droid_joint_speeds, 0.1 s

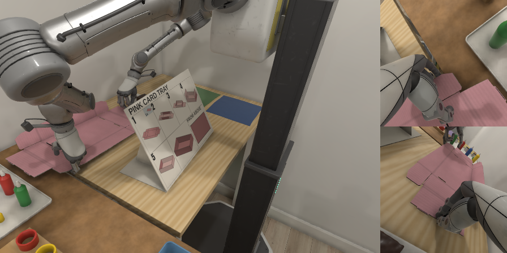R joints 57 28 -91 75 99 -29 -49, 578 -20 19, 0 0 -100, -2 100 0, 0, tips 17 43 133, 25 54 136, 7 54 135, -11 55 131. L joints 30 69 -77 107 59 -54 -127, 466 421 38, 56 -3 -83, 83 5 56, 42, tips 12 -11 131, 16 -91 132, 7 -47 80, -11 -44 71. Torso joints 941. Base. Camera -196 785 630, 40 -74 -54, -86 -51 7

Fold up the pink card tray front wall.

[0.00, 0.00, 0.00, -0.01, 0.01, 0.00, -0.01, 1.00, 0.000, 0.000, 0.000, 0.000, 0.000, 0.000, 0.000, 0.000, 0.000, 0.000, 0.000, 0.000, -0.20, 0.17, 0.11, 0.04, 0.09, 0.54, -0.19, 0.59, 0.000, 0.000, 0.000, 0.000, 0.000, 0.000, 0.000, 0.000, 0.000, 0.000, 0.000, 0.000, 0.000, 0.000, 0.000, 0.00]
